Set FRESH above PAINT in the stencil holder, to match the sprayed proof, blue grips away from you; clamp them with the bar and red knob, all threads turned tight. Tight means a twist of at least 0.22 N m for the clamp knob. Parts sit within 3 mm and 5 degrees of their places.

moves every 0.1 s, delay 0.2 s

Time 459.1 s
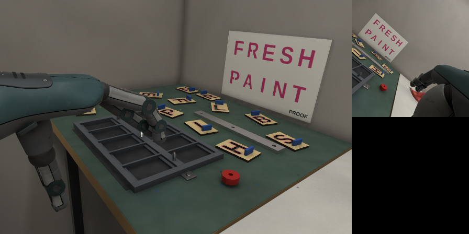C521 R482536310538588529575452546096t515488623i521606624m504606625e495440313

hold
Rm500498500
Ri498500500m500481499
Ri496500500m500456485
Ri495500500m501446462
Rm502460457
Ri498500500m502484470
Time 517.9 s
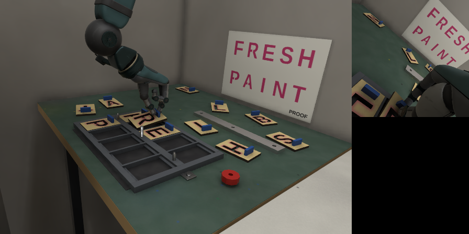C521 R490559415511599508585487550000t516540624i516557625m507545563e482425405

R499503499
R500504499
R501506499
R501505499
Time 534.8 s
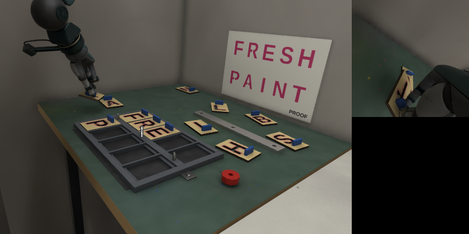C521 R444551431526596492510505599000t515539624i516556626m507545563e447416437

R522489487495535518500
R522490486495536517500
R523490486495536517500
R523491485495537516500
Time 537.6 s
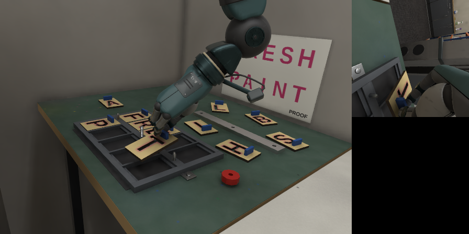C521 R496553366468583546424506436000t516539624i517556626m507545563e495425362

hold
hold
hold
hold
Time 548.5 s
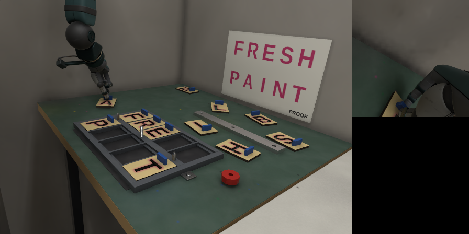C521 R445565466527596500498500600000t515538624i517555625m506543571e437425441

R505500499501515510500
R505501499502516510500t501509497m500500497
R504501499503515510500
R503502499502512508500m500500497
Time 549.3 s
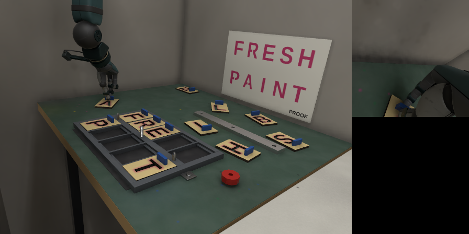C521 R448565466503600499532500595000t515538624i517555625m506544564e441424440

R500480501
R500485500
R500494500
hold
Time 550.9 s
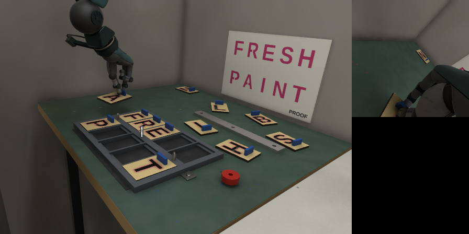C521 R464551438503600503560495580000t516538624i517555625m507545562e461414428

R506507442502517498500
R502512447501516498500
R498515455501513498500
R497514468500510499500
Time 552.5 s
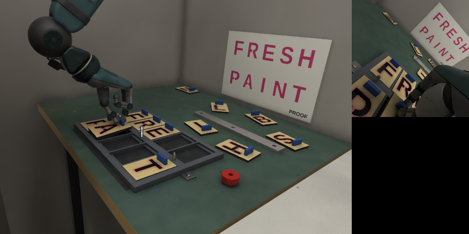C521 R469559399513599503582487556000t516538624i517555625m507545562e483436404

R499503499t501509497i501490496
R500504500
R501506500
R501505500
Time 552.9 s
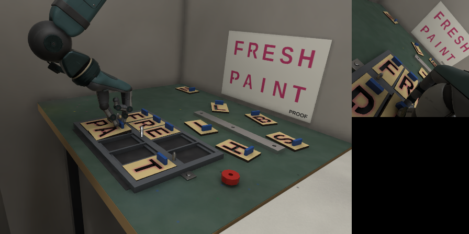C521 R469561399513599503582487555000t516538624i516555625m507545562e482438404

hold
R500501500
R500502501
hold
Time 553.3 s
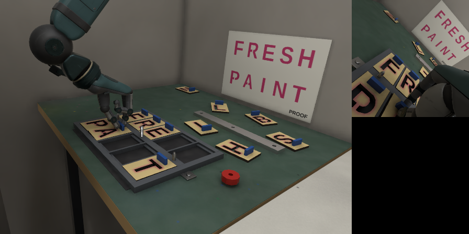C521 R469562399513599503582487555000t516538624i516555625m507545562e482439403

Rt500506498i501492498
Rt500502499i500497499
Rt500499500i500501500
Rt500497500i499503500
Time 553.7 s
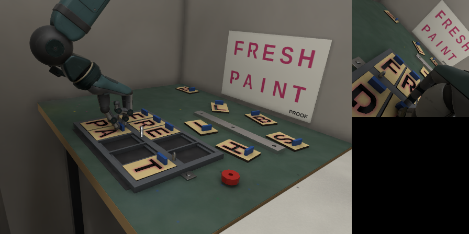C521 R469563400513599503582487556000t516538624i516555626m507545562e482440404

Rt500497500i499504500
hold
Ri500503500m500499503
Rt500499500m500499504
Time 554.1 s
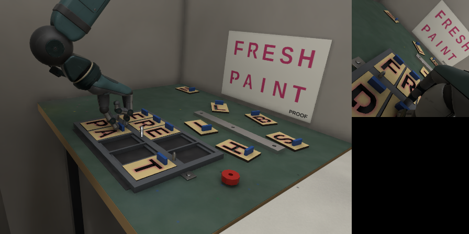C521 R469563400513599503582487556002t516535624i516558626m507545562e482440404

Rt500499500m500499508
hold
Rt500499501m500500503
Rm500500502
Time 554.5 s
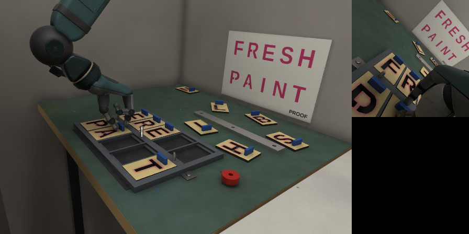C521 R469563400513599503582487555003t516534624i516561626m507543569e482440404

Rm500500502
hold
R500497500t499499500m500500502
R500493500
R500490500m500501502
R501488501t500495500i499505500
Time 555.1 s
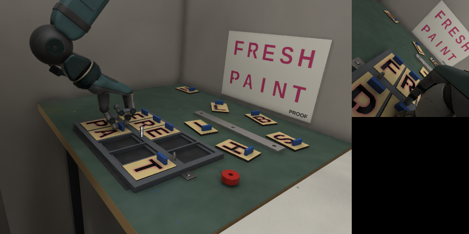C521 R469562400513599503582487556004t515533625i516561626m507543573e482439404

R504489504500499500500t500493500i499508500
R509491508499497499500
R518493516498494497500
R526493524497491495500
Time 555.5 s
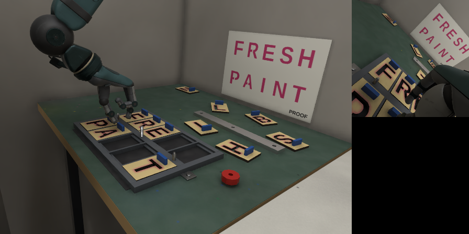C521 R470558401513599503582487556013t515527625i515566626m507544575e482435404

R532495532496489494500
R535496537496488493500
R536497541496488493500
R534498542496488493500
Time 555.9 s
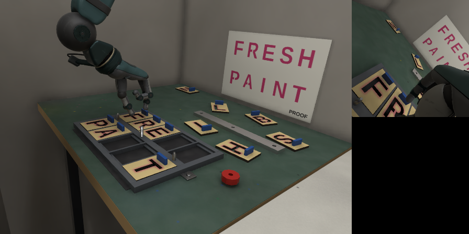C521 R481555411520598501573484567016t515525625i515569626m507544575e481427408

R532500543496488492500
R531501544496488492500
R530502546496488492500
R528502547496488492500
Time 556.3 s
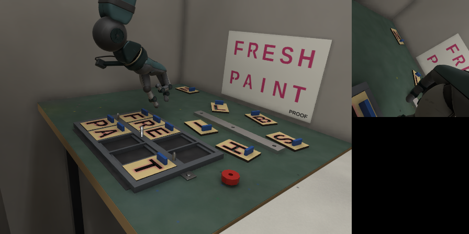C521 R495555429531595500558481579016t515525625i515569626m507544575e477422413

R526503547496488492500
R524503548497489492500
R522503549497489492500
R520503550497489492500
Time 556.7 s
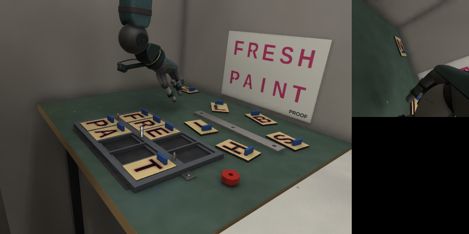C521 R506556449542591500541481589016t515525625i515569626m507544575e473423418

R519503551497489492500
R518503551497489492500
R516503552497490492500
R514503552498490492500
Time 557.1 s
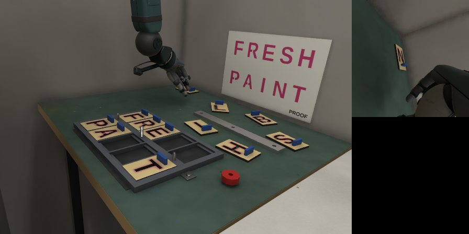C521 R515557470552586504525481595016t515525625i515569626m507544575e469429422

R512503553498490491500
R510503552498490491500
R508503549498491492500
R506503542498492494500
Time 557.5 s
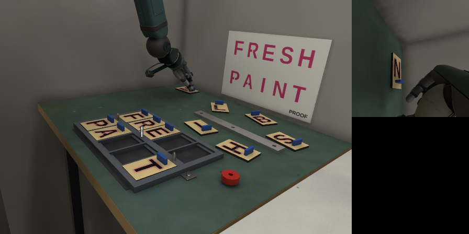C521 R521558492561579509509482598016t515525625i515569626m507544575e463440425

R503502531499494495500
R501501520500496497500
R499501510
R499501504
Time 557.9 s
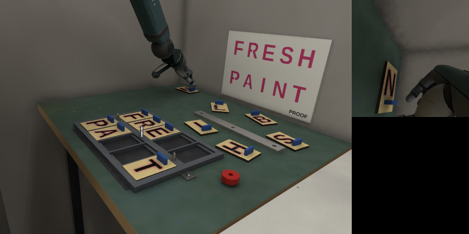C521 R523559507566574513498485599016t515525625i515569626m507544575e458454425

hold
R500500500500500500500
hold
R500502500
R500505500
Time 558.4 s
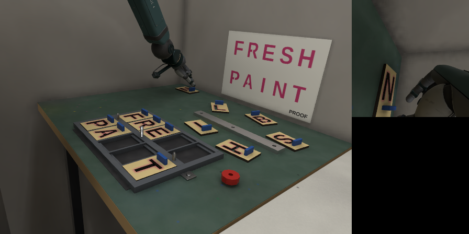C521 R523559509567573514497484599016t515525625i515569626m507544575e457457425

R500510500
R500513500
R500511500
R500508500
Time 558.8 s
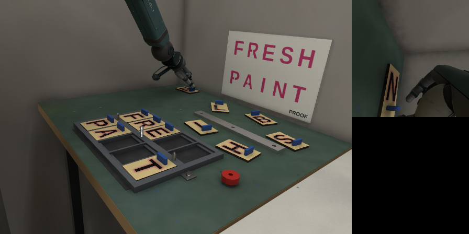C521 R523562509567573514497485599016t515525625i515569626m507544575e456461424

hold
hold
hold
R499500500t500507500i500494500
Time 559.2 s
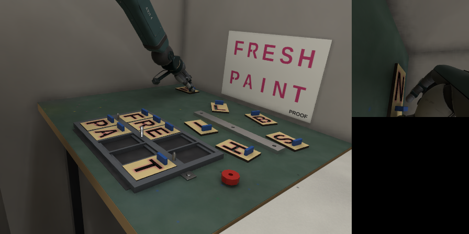C521 R523565509567573514497485599016t515525625i515569626m507544575e454468421

hold
Rt500507500i500494500
Rt500506500i501494500
Rt500505500i501494500
Rt500506500i501494500
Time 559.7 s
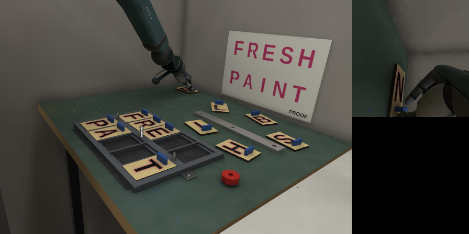C521 R522565509567573514497484599006t515532625i515563626m507544575e454468421

Rt500503499i500497499
Rt501506498i501494498m500500498
Rt501509496i501491496m500500497
Rm500500497
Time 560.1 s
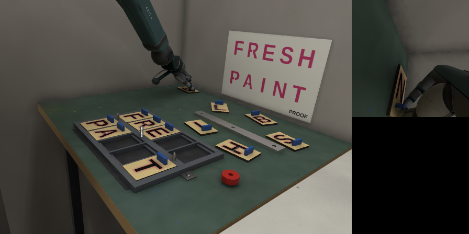C521 R522565509567573514497484599000t515537625i516558626m507544575e454468421

R498500501500501502500t501509497i502491497m500500497
R494499502500503507500m500500497
R490499504501504511500m500500497
R488499505501506513500i501491497m500500497
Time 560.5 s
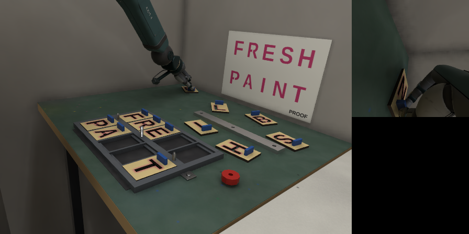C521 R522565509566574514497484599000t515539624i516556625m507544571e454467421

R486500504501506514500
R485499505501507514500m500500497
R486500504501506512500
R489501504501505509500m500500497
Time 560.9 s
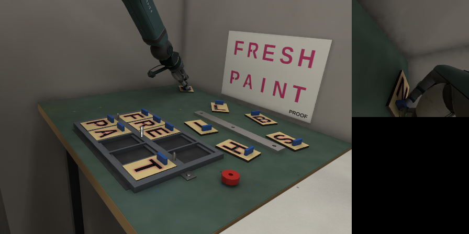C521 R517565510553584510507484598000t515539624i516556625m507544567e454462424

R494499502501503505500
R497494501t503508498m500501498
R499488501
R500481501
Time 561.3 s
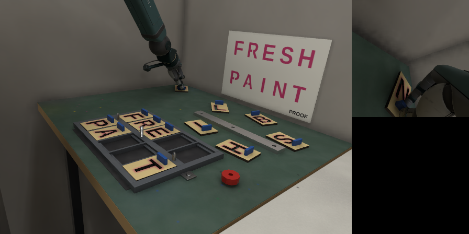C521 R512565511542590507516485597000t514539624i516556625m507544564e454459426

R500481500
hold
hold
hold
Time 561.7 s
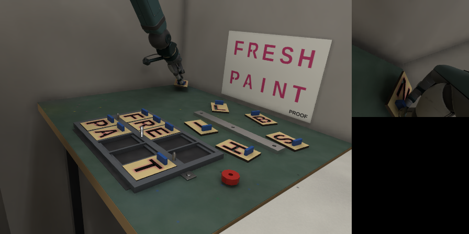C521 R512558512542590508516484597000t515539624i516556625m507545563e455449429

hold
R500499500
R501499499500501501500
R502497494500504504500
R504495486501508508500
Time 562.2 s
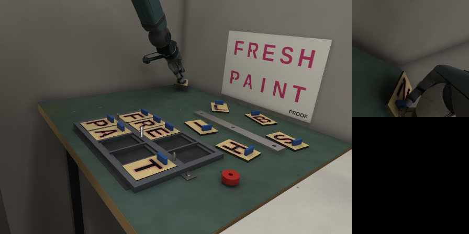C521 R512558512542591508516484597000t515539624i516556625m507545563e455449429

R506492473501515514500
R508490462501521520500
R509488454501527524500
R508487450501530526500
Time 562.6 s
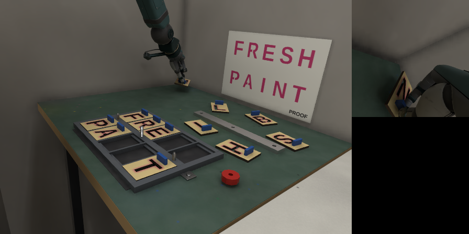C521 R513556506532595504529486595000t515539624i516556625m507545563e458442429

R506487448501533526500
R505488447500534525500
R504488447500535523500
R502488448500536522500
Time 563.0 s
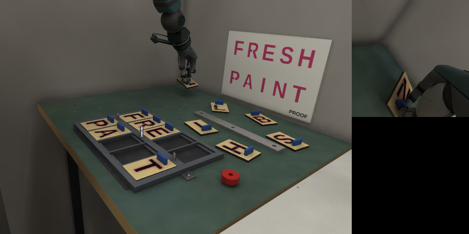C521 R515552486498600499567502575000t515539624i516556625m507545563e466427424

R500489449499537521500
R499489449498537521500
R498490450497537519500
R497491450496537518500
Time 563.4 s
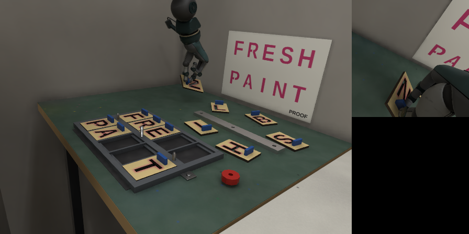C521 R516547466468594507590528533000t516539624i516556625m507545563e472415417

R495493451496538517500
R493494451495539516500
R492496452494539516500
R491496452493538515500
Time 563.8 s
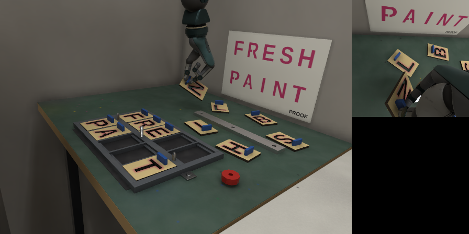C521 R514542447453585524584551484000t516539624i516556625m507545563e477407409

R489496453491538515500
R487495454490539514500
R484495455489538513500
R482497455488538513500
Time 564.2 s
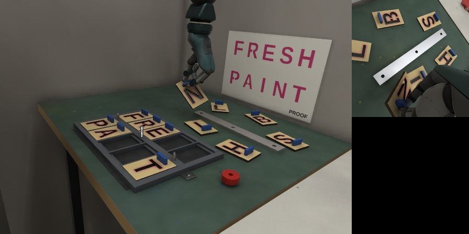C521 R511540428455579542551561439000t516539624i516556625m507545563e481403400

R481501456487538513500
R479506457485537512500
R476511459484537512500
R474514460483536512500
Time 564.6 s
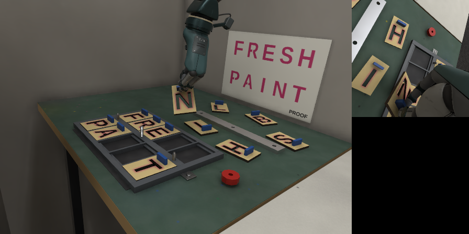C521 R506539409467580550500553415000t516539624i516556625m507545563e485401392

R473516461482535512500
R472517462481534512500
R473521467481531511500
R476524473483526510500
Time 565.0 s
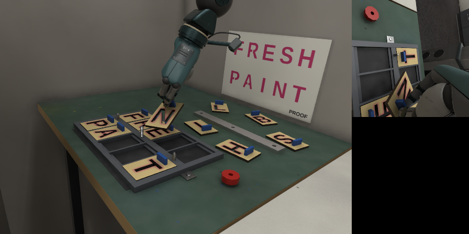C521 R497545390479587544449528419000t516539624i516556625m507545563e489407384

R482522481487518508500
R488517488491512505500
R494510495
hold
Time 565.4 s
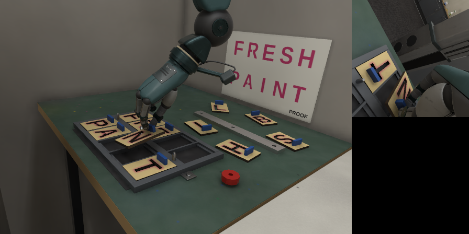C521 R488554377481594529420502440000t516539624i516556625m507545563e493418377

hold
hold
hold
hold
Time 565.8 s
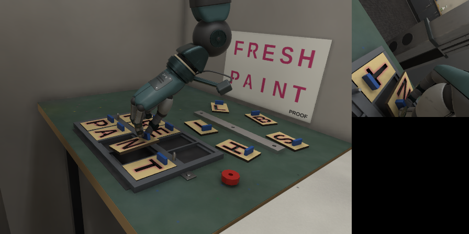C521 R487556376481594527417499444000t516539624i516556625m507545563e493421376

R500501499501499499500
R500503498502499498500
R500504498502499499500
R500505499
R500506500
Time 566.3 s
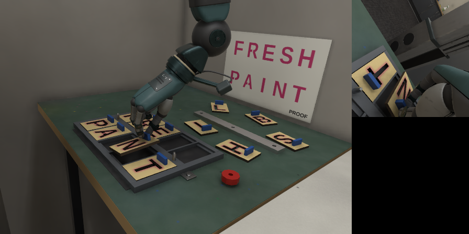C521 R487557376482594528417501444000t516539624i516556625m507545563e494421376

R500506501
R499504500
R498503500
R499504500
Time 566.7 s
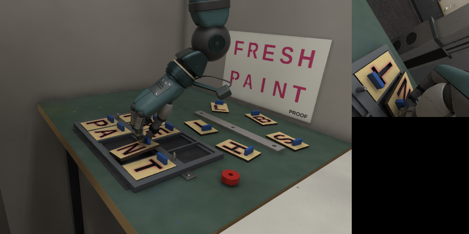C521 R487559375481594528418501443000t516539624i516556625m507545563e494423375

R500505501
R500505502
R500504502
R500503500
